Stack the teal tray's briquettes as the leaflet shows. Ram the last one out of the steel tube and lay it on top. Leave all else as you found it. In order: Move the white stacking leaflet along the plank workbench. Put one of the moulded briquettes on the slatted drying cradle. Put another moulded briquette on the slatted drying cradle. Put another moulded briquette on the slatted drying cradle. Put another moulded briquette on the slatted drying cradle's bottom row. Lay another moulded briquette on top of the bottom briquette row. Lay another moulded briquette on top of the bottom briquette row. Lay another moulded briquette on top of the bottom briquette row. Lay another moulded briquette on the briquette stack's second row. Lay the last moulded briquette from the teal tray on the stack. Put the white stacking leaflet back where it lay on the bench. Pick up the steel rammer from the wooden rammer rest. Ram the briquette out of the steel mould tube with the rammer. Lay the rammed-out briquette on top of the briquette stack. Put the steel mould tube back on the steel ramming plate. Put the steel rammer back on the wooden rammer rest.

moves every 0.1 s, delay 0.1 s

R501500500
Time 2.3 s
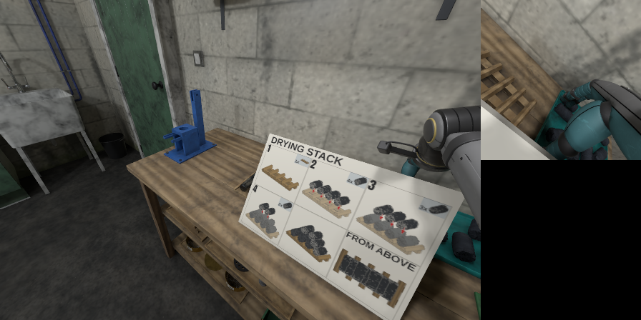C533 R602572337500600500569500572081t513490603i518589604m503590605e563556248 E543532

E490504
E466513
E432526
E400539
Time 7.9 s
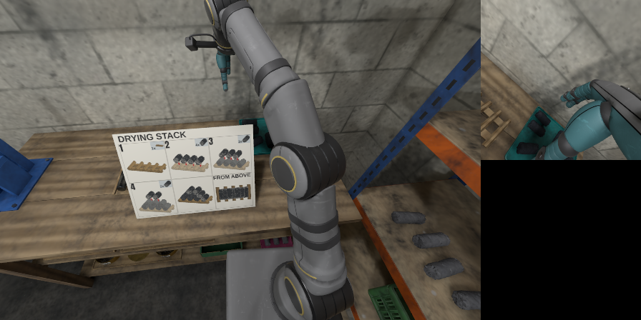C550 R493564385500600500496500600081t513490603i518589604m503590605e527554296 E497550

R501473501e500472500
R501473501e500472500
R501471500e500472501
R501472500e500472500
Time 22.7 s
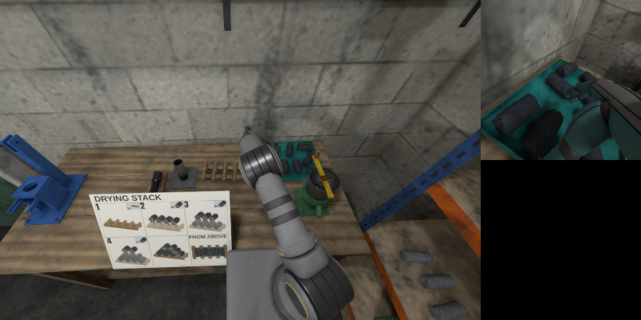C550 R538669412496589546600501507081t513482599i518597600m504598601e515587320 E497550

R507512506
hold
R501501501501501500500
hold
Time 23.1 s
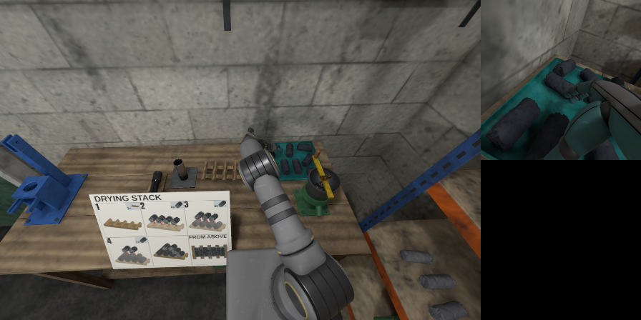C550 R540672414499587549600500502081t513482599i518597600m504598601e515591322 E497550

hold
R500510500500501500500
R500519500500502500500
R500525500500503500500
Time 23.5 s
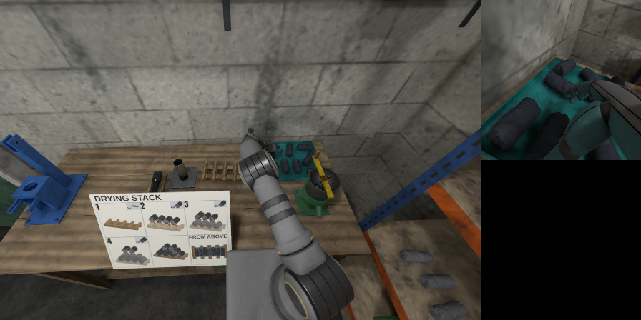C550 R539675414500587549600500501081t513482599i518597600m504598601e515594322 E497550

R501523500500503500500
R501515500
hold
hold
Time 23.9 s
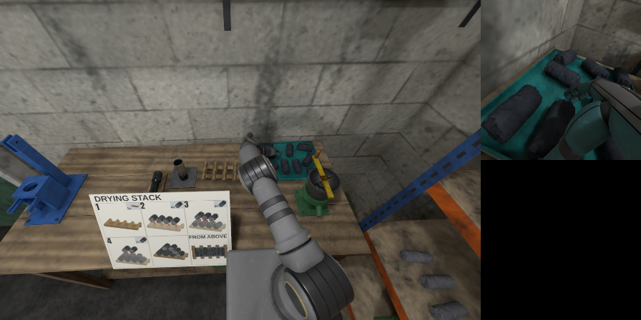C550 R540681414501587549600500498081t513482599i518597600m504598601e515599323 E497550

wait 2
Rt497502501i500488504m500488503
Rt498510504i500485505m500485503
Ri500485504m500485502
Rt500511503i500486502m500487501
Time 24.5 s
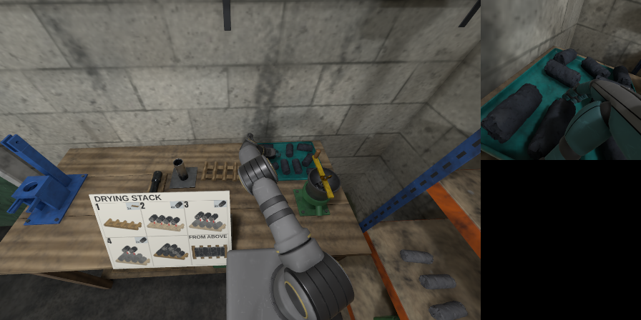C550 R540681414501587549600500498081t511486601i518586604m504586604e515599323 E497550

Ri500485502m500488501
Rt500507502i500485502m500487501
Ri500485501m499487500
Rm499486500
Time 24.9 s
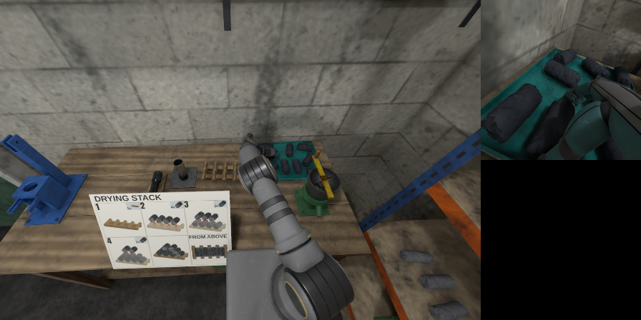C550 R540681414501587549600500498081t512487602i518581605m504581605e515599323 E497550

Rt499508502m499487499
hold
hold
R499489500500499500500
R498478499500496500500
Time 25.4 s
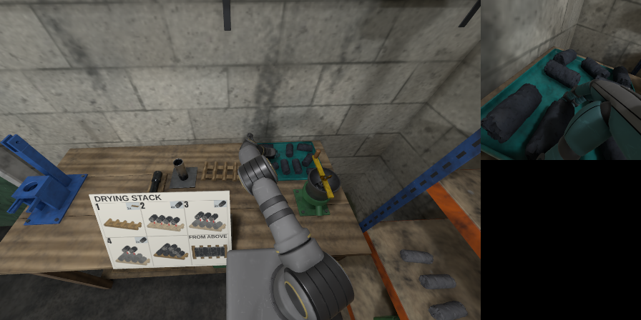C550 R540680414501587549600500498081t512487602i518581605m503581605e515599323 E497550

R495468498501490500500
R492465496500484500500
R486468494500479500500
R481472492500476500500
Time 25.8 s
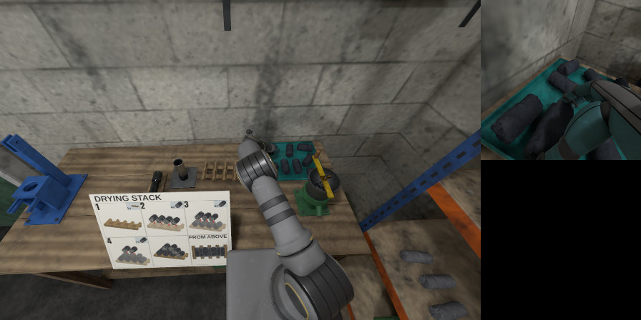C550 R537670413494587549599500513081t512487602i518580605m502580605e513588319 E497550

R474479490500475500500
R469484489499475500500
R463490487499475500500
R459495486499475500500
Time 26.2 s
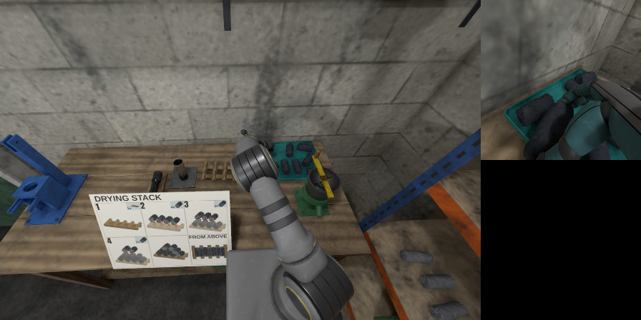C550 R527664410481587545592499540081t512487602i518580605m502580605e510578313 E497550

R456498485500475500500
R455500484500475500500
R454500484500475501500
R453501484500475501500
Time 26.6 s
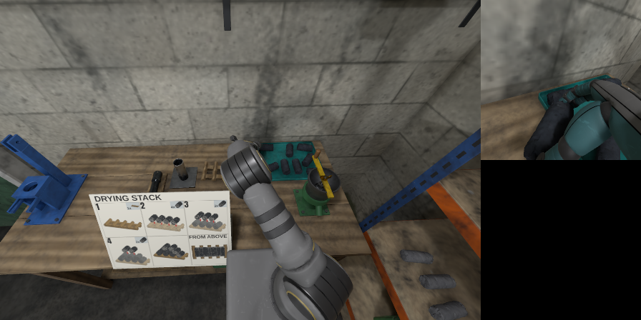C550 R512664405469587538577499564081t512487602i518580605m502580605e505576307 E497550

R453501485500475500500
R453501485500475500500e483502486
R454501485499475500500e485503487
R453501485499475500500e487504489
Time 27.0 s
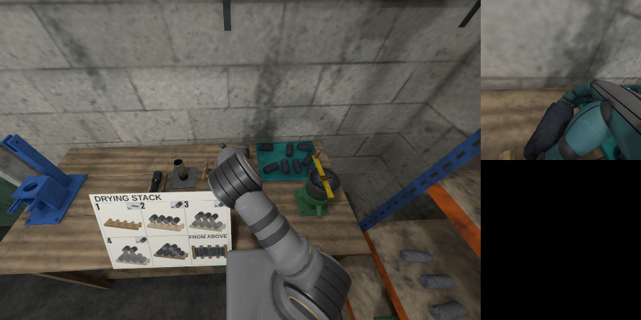C550 R496665400460587528556499583081t512487602i518580605m502580605e499576303 E497550

R451501484499475500500e489504490
R450502483500475500500e491504492
R450504484500475501500e491506495
R454508485500475501500e493509499
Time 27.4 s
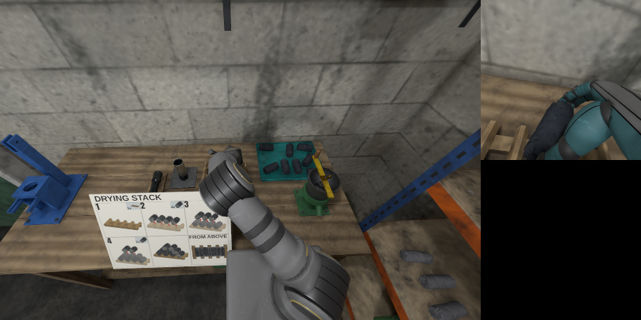C550 R480665395454588515531500595081t512487602i518580605m502580605e496578300 E497550

R462512488500476501500e494513504
R471515491500477500500e496516507
R481517495500482500500
R489517497500487500500
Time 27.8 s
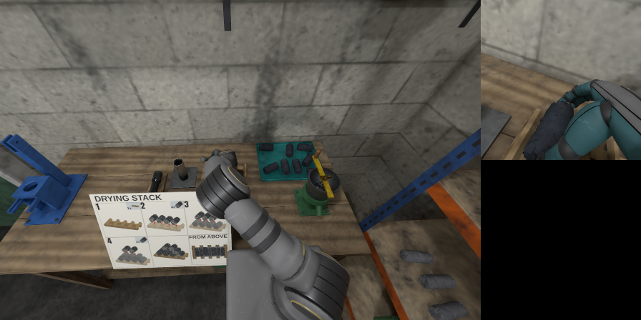C550 R468670391452588503506500600081t512487602i518580605m502580605e494582302 E497550

R495513499
hold
hold
hold
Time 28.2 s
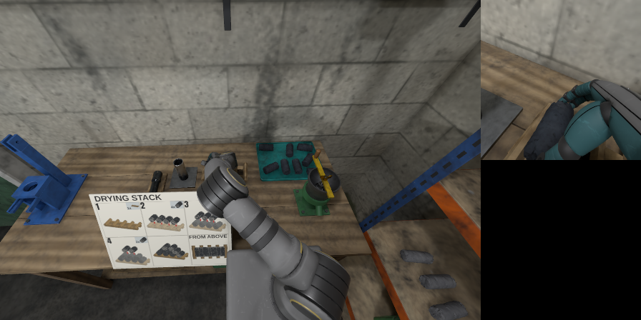C550 R467673391452588500500500600081t512487602i518580605m502580605e494585303 E497550

R501499500
hold
R501501500
R500506501
R500509501
R500510502
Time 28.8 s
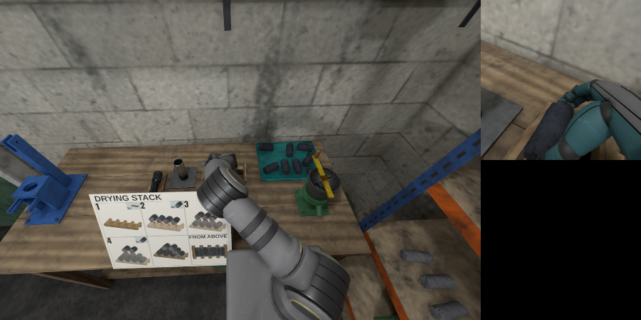C550 R467675391452588500500500600081t512487602i518580605m502580605e494586304 E497550

R501508501
hold
hold
hold
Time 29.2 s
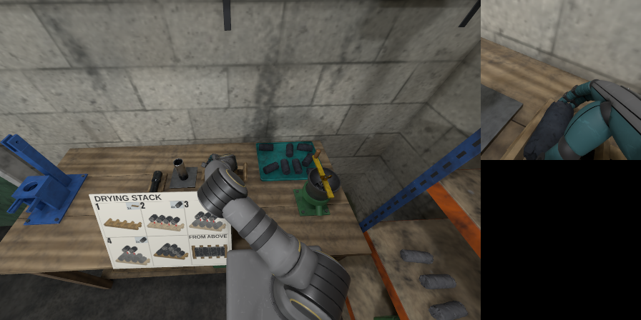C550 R467677391452587501500500600081t512487602i518580605m502580605e493588304 E497550

R500501500t499506502i500490501m500491500
R500502500t500502500i500497500m500497500
Rt500500499i500501500m500501500
R501500500t500500499i500502500m500502500
R502490500500502501500t500498499i500502500m500502500
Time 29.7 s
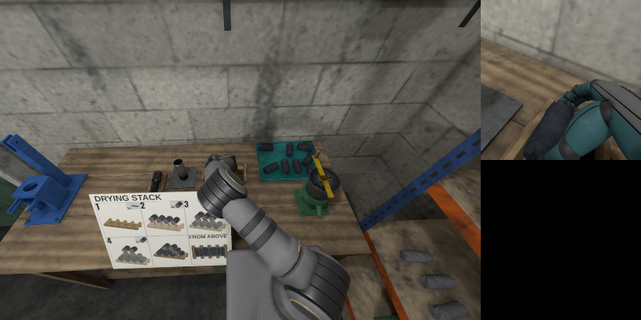C550 R466677391452588501500499600081t512486601i518582605m503582605e493588304 E497550

R504479502500505501500t500497499i500502500m500502500
R508472503501511502500t500495498i500506500m500507500e500481489
R514472505502517502500t501492495i500515495m500515496
R520476508503522503500t501494496i500512495m501513496
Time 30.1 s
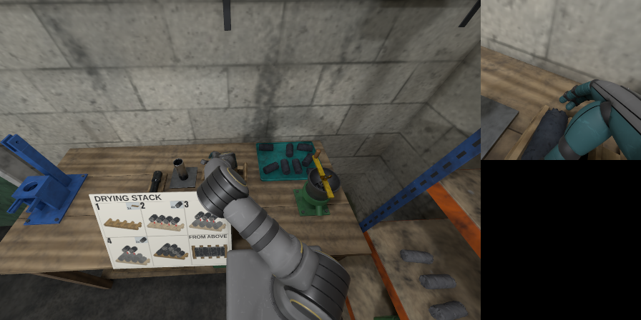C550 R468670392451587506510499599081t512480599i518590604m502589604e493583301 E497550

R525480511503524503500t500498499i499507496
R532487514503525503500t500502501i500505497
R537492517503526503500t502503502i500505497
R541497519503526503500t501503502
